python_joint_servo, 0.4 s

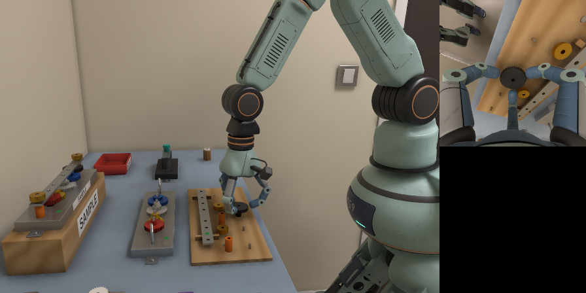R joints -12 26 117 -3 30 15, 407 94 880, 0 0 -100, 100 -1 0, 47, tips 0 -32 133, 27 16 133, -27 16 133. Torso joints 277. Base. Camera 507 792 1236, -7 -96 -28, -100 7 1
arm.servo_j([-0.215, 0.452, 2.040, -0.052, 0.515, 0.269])
arm.gripper.move(0.047)
arm.move_thumb(0.000, -0.032, 0.133)
arm.move_index(0.027, 0.016, 0.133)
arm.move_middle(-0.027, 0.016, 0.133)
torso.move(0.277)
base.move(0.000, 0.000, 0.000)

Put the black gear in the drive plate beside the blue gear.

arm.servo_j([-0.214, 0.468, 2.041, -0.054, 0.497, 0.270])
arm.gripper.move(0.048)
arm.move_index(0.028, 0.016, 0.133)
